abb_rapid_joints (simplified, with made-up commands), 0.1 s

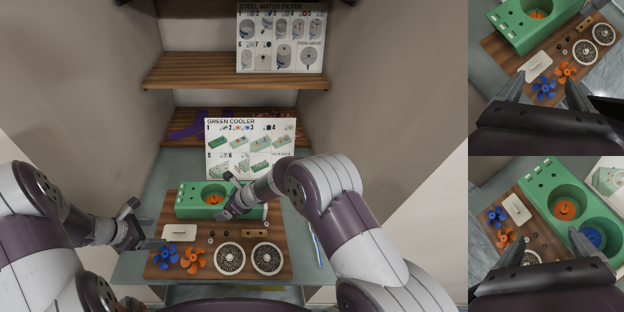R joints -19 7 56 88 87 23 58, 447 33 158, 29 50 -82, 87 -49 0, 85. L joints 40 0 50 111 66 42 28, 347 253 169, 37 -47 -80, -79 -61 -1, 79. Torso joints 756. Base. Camera 25 1 816, 72 0 -69, 0 -100 0
T_ROB_R: MoveAbsJ [-18.6,6.9,55.6,88.1,86.6,22.8,57.5], v10, fine, tool0;
T_ROB_R: g_MoveTo 85.4;
T_ROB_L: MoveAbsJ [39.9,-0.4,50.4,111.2,65.8,41.5,28.3], v10, fine, tool0;
T_ROB_L: g_MoveTo 79.3;
Set_torso [755.7];
Set_base [0.0,0.0,0.0];

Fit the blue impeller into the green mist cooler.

T_ROB_R: MoveAbsJ [-15.2,1.0,65.8,87.7,92.5,24.3,47.8], v500, fine, tool0;
T_ROB_R: g_MoveTo 45.4;
T_ROB_L: MoveAbsJ [41.8,4.2,57.5,106.0,71.1,39.6,19.0], v300, fine, tool0;
T_ROB_L: g_MoveTo 42.3;
